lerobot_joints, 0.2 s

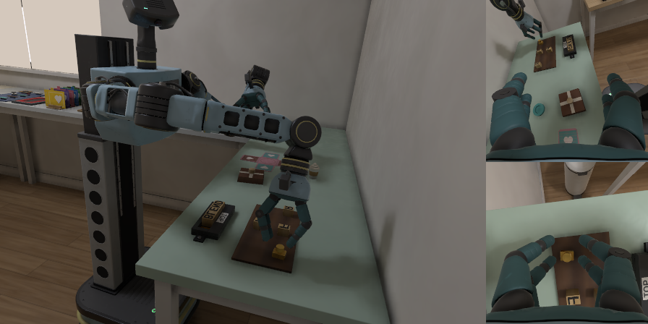R joints 99 31 -109 53 -97 93 24, 611 -362 66, -2 -40 -92, -100 5 0, 34, tips 19 -25 131, 19 25 131, -19 26 131, -19 -26 131. L joints 35 36 -9 129 -86 91 -126, 396 82 208, 12 -82 -56, -97 3 -26, 112, tips 19 66 131, 19 -66 131, -19 -66 131, -19 66 131. Torso joints 578. Camera 680 -917 428, -27 90 -35, 95 31 8
{"right_j1.pos": 99.0, "right_j2.pos": 30.6, "right_j3.pos": -108.5, "right_j4.pos": 52.8, "right_j5.pos": -97.2, "right_j6.pos": 92.9, "right_j7.pos": 23.6, "right_grip.pos": 31, "right_thumb_x.pos": 18.6, "right_thumb_y.pos": -25.2, "right_thumb_z.pos": 130.9, "right_index_x.pos": 18.6, "right_index_y.pos": 25.2, "right_index_z.pos": 131.3, "right_middle_x.pos": -18.6, "right_middle_y.pos": 25.9, "right_middle_z.pos": 131.4, "right_ring_x.pos": -18.6, "right_ring_y.pos": -25.6, "right_ring_z.pos": 131.2, "left_j1.pos": 34.9, "left_j2.pos": 36.0, "left_j3.pos": -9.3, "left_j4.pos": 128.5, "left_j5.pos": -85.7, "left_j6.pos": 90.9, "left_j7.pos": -126.4, "left_grip.pos": 100, "left_thumb_x.pos": 18.6, "left_thumb_y.pos": 66.1, "left_thumb_z.pos": 131.0, "left_index_x.pos": 18.6, "left_index_y.pos": -66.2, "left_index_z.pos": 131.0, "left_middle_x.pos": -18.6, "left_middle_y.pos": -66.2, "left_middle_z.pos": 131.0, "left_ring_x.pos": -18.6, "left_ring_y.pos": 66.2, "left_ring_z.pos": 131.0, "t1.pos": 577.6}

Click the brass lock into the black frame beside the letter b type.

{"right_j1.pos": 98.8, "right_j2.pos": 30.8, "right_j3.pos": -108.6, "right_j4.pos": 53.1, "right_j5.pos": -97.3, "right_j6.pos": 92.6, "right_j7.pos": 23.8, "right_grip.pos": 29, "right_thumb_x.pos": 18.6, "right_thumb_y.pos": -22.7, "right_thumb_z.pos": 130.9, "right_index_x.pos": 18.6, "right_index_y.pos": 22.8, "right_index_z.pos": 131.3, "right_middle_x.pos": -18.6, "right_middle_y.pos": 22.9, "right_middle_z.pos": 131.4, "right_ring_x.pos": -18.6, "right_ring_y.pos": -23.1, "right_ring_z.pos": 131.2, "left_j1.pos": 34.9, "left_j2.pos": 36.0, "left_j3.pos": -9.3, "left_j4.pos": 128.5, "left_j5.pos": -85.7, "left_j6.pos": 90.9, "left_j7.pos": -126.4, "left_grip.pos": 100, "left_thumb_x.pos": 18.6, "left_thumb_y.pos": 66.1, "left_thumb_z.pos": 131.0, "left_index_x.pos": 18.6, "left_index_y.pos": -66.2, "left_index_z.pos": 131.0, "left_middle_x.pos": -18.6, "left_middle_y.pos": -66.2, "left_middle_z.pos": 131.0, "left_ring_x.pos": -18.6, "left_ring_y.pos": 66.2, "left_ring_z.pos": 131.0, "t1.pos": 577.6}
